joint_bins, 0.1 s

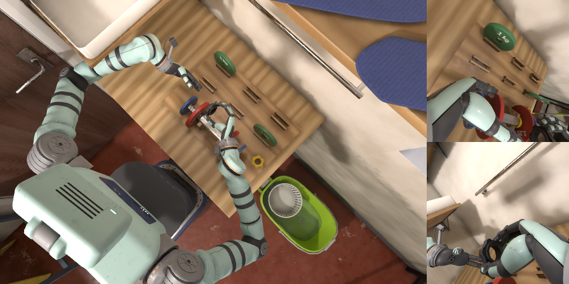R joints 36 38 -36 121 38 -38 115, 479 12 222, 5 98 -18, 100 -4 1, 41, tips 13 11 105, 18 64 105, 3 65 105. L joints 44 52 -25 99 122 -82 130, 508 121 191, -13 -99 -9, -38 -4 92, 81, tips 13 9 104, 17 -88 105, 3 -88 105. Torso joints 239. Base. Camera 313 -148 1067, 10 10 -99, 65 -76 -1

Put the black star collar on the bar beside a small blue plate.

119 126 133 129 123 136 127 83 128 128 128 128 128 128 128 128 128 130 126 125 135 122 135 141 255 128 128 128 128 128 128 128 128 128 128 128 128 128
